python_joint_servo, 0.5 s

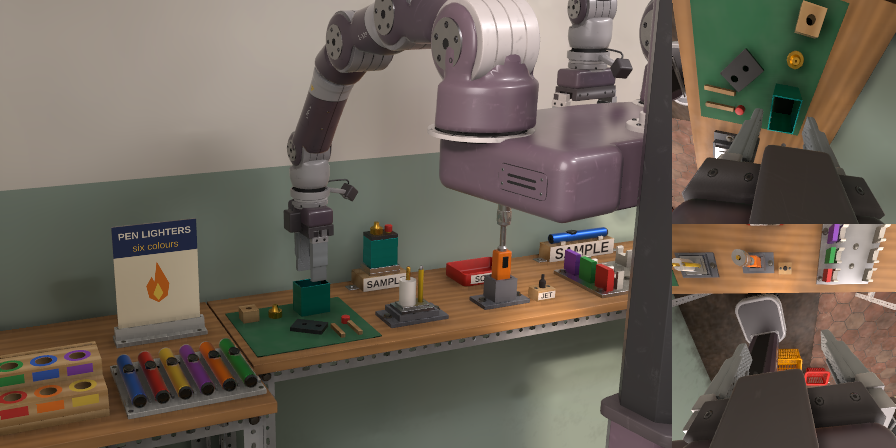R joints 15 8 23 134 0 15 -15, 294 -251 1126, 0 0 -100, 0 -100 0, 94. L joints -6 80 14 49 0 36 89, 560 137 885, 0 -1 -100, 99 -12 0, 54. Torso joints 903. Base. Camera -730 900 1408, 81 -51 -28, -54 -84 0
right.servo_j([0.263, 0.147, 0.395, 2.333, 0.000, 0.267, -0.263])
right.gripper.move(0.094)
left.servo_j([-0.101, 1.399, 0.246, 0.862, 0.008, 0.634, 1.548])
left.gripper.move(0.054)
torso.move(0.903)
base.move(0.000, 0.000, 0.000)

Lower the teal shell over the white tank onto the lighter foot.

right.servo_j([0.262, 0.148, 0.395, 2.332, -0.001, 0.268, -0.261])
left.servo_j([-0.102, 1.439, 0.235, 0.831, 0.004, 0.631, 1.552])
